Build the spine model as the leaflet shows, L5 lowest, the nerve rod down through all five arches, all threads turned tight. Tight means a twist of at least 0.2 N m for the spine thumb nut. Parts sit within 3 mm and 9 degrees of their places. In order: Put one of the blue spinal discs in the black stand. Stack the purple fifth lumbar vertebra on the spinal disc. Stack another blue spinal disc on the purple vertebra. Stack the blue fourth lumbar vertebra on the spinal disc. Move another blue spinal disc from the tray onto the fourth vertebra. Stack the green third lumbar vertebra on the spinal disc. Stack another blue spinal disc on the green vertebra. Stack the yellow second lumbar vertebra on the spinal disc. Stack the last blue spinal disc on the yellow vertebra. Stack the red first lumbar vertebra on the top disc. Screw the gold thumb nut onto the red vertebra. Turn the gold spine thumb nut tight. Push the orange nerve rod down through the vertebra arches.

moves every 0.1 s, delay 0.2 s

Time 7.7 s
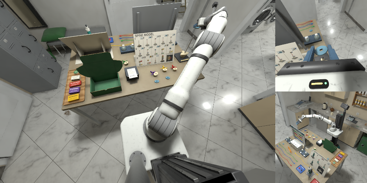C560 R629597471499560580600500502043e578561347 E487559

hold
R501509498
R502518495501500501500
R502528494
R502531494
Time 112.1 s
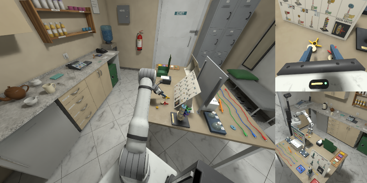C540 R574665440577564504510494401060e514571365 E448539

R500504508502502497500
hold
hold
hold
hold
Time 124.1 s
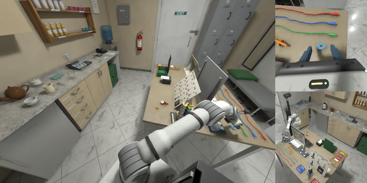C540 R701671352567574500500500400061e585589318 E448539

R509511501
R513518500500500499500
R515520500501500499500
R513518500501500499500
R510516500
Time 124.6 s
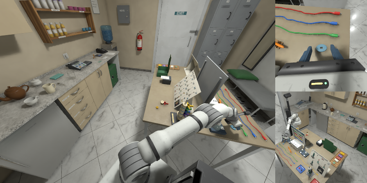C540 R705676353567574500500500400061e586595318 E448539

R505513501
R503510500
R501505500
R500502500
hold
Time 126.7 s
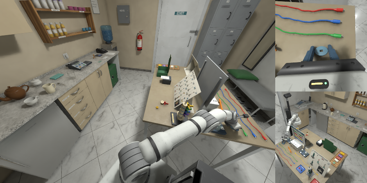C540 R709682353568574501500501400044e589607318 E448539

R474459493
R462463490
R455466489500501500500
R453469488
R453470489
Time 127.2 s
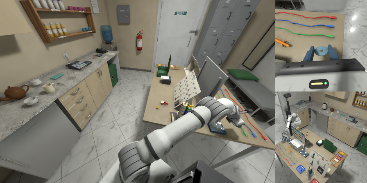C540 R697664350568573501500501400044e583582316 E448539

R452470490500501501500
R452470493
R451470497499502500500
R451470501499502500500
R451470505500503501500
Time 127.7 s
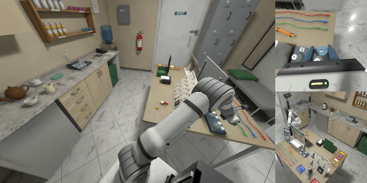C540 R673648345568573500499501400044e567554312 E448539

R452471508500503501500
R453472513500503501500
R454473517500503500500
R454473520500503500500
R455474522499504501500
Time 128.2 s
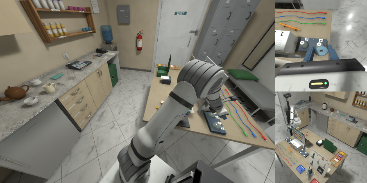C540 R649634349568574497495501400044e548537310 E448539

R455474523499504501500
R455474524500504501500
R455473524500503500500
R455473524500503500500
R456474524500504501500
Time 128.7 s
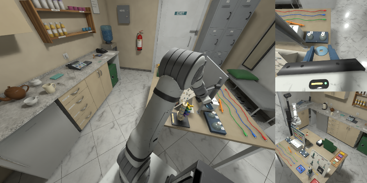C540 R626621359567574493489501401044e531529309 E448539

R460476522500504501500
R465479519500503501500
R474485515
R482490510500501500500
R491495505
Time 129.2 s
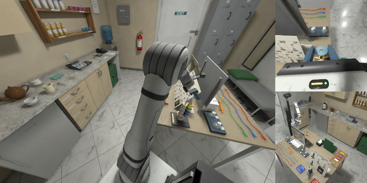C540 R606609370566574490484501401044e519525308 E448539

R497498502
hold
hold
hold
R495505501
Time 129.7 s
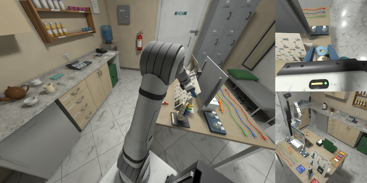C540 R602607372566574489483501401044e517524308 E448539

R490512501
R486520502
R486524501500501500500
R490524501
R496521500
R499518500
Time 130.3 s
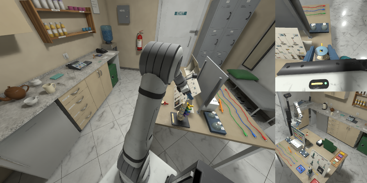C540 R598612372567574489483501401044e516525310 E448539

R500516500
R500515500
R500516500
R500517500
R500518500
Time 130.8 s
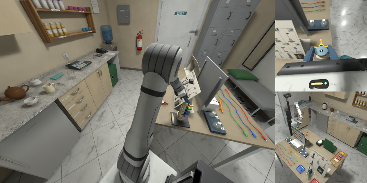C540 R596623372566574488482501402044e518527314 E448539

R500515500
R500512500
hold
hold
hold
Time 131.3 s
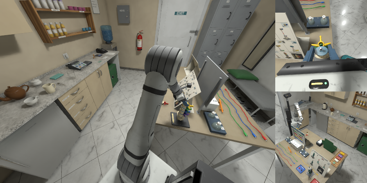C540 R596631372566574488482501402044e521529318 E448539

R501502500500500500514
hold
hold
hold
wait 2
R495498501
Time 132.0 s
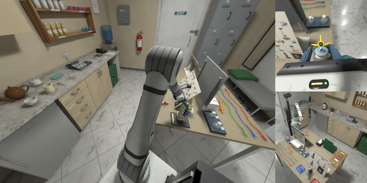C540 R597632372566574489482501402058e521529318 E448539

R488496502
R477494505
R468493509
R466501518500499499500
R471515528500498497500
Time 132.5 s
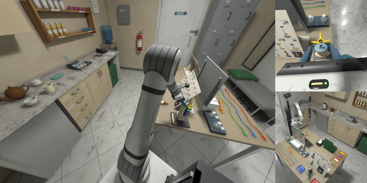C540 R592630373566574489482501402058e518528317 E448539

R478529537499497496500
R483534540499497495500
R484535540499497495500
R484534540500496495500
R484535540500496496500
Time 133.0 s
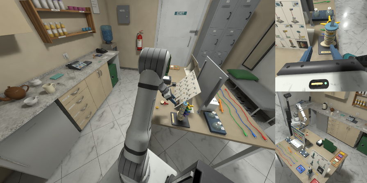C540 R578639387570570490485501401058e515534329 E448539

R484534540500496496500
R484534540499497495500
R484534540499497495500
R485533537500497495500
R486529533500496496500
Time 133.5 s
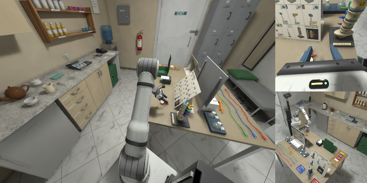C540 R570656408576564493491501400058e512550350 E448539

R489523527500497497500
R492516520500498498500
R496510511
hold
hold
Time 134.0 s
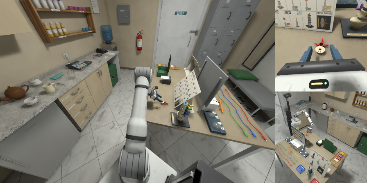C540 R564669423581559496495500400058e508566363 E448539

hold
hold
R507505500
R513511500500499500500
R515516499
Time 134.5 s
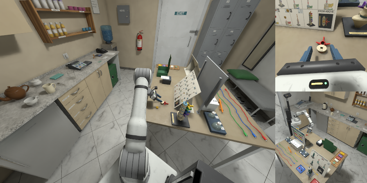C540 R564671424581559497496500400058e508567364 E448539

R512516499
R507516500501500500500
R504517500
R502516500
R501513499
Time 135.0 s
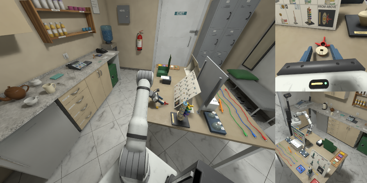C540 R569677424581559497496501400058e512572366 E448539

R501508499
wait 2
R500500500500500500460
R500500500500500500460
R500500500500500500460
hold
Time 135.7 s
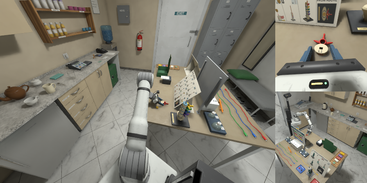C540 R570683424581559498496501400058e512576368 E448539

R500499500500500500460
R500499500500500500460
hold
R500500500
hold
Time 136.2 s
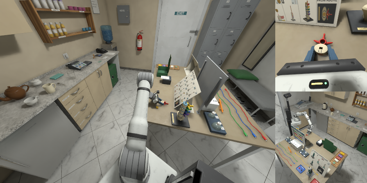C540 R570683424581559498496501400039e512576368 E448539

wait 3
R500490500
R500479500
R502464496
R505456491
R510449483500499500500
R513448476
R515448472500498500500
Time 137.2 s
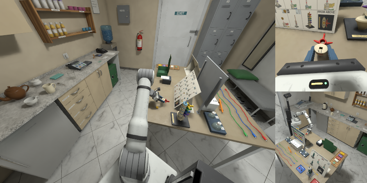C540 R571671422581559498497501400039e512567363 E448539

R515449471
R517450470499499500500
R517451470499499500500
R518452469500498500500
R518453467500498499500
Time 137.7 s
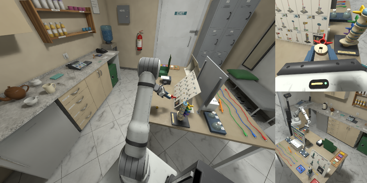C540 R578645409581559500500501400039e514545345 E448539

R519454465500498499500
R520456464
R521457462500499500500
R521459462500498500500
R520462464500498500500
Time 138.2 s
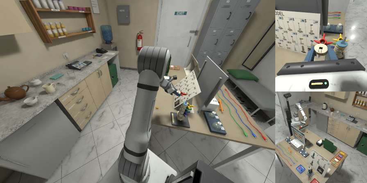C540 R586624394581559503503501400039e514529322 E448539

R518467467500498500500
R513476475
R509484483
R504492493
R502497498499500500500
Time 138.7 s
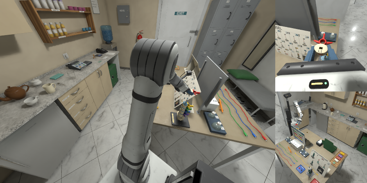C540 R596605376581559506507501400039e511521302 E448539

hold
R500500500
hold
R499504500
R498510500
R496519500
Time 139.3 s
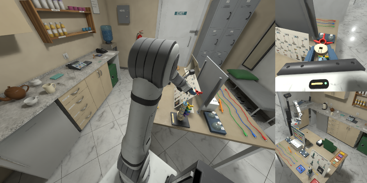C540 R598602373581559506507501400039e510521300 E448539

R495528500
R495530500
R497527500
R498522500
R499518500
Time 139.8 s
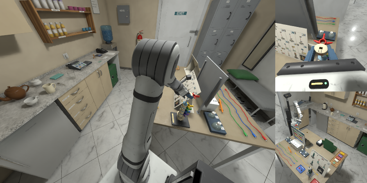C540 R596612373581559506507501400039e512522305 E448539

R500516500
R500514500
R500515500
R500515500
R500514500500499499500
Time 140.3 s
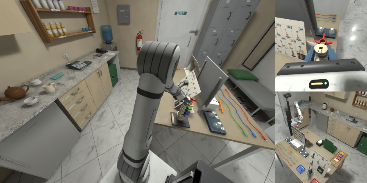C540 R596622373581559506507501400039e515524310 E448539

R500512500
R500508500
hold
hold
R500501500500500500514
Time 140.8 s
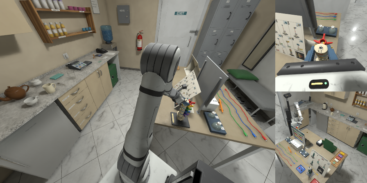C540 R596628373581558506507501400039e517526314 E448539

hold
hold
hold
hold
hold
R499500500
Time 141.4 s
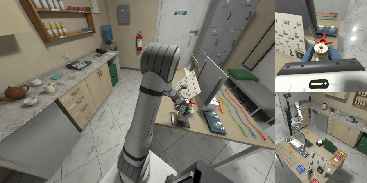C540 R596628373581558506507501400053e517526314 E448539

R492499500500500501500
R481496499500500501489
R466491498
R454486498500499500500
R449486506498494500500
R452488517496486500500
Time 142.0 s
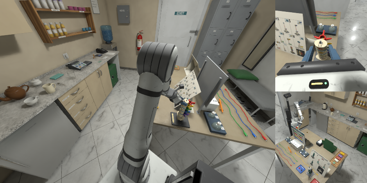C540 R589627373581559507507501400044e513525311 E448539

R464494535493477499500
R476499550490470498500
R486505558488466497500
R491509559488464497500
R494512555488464496500
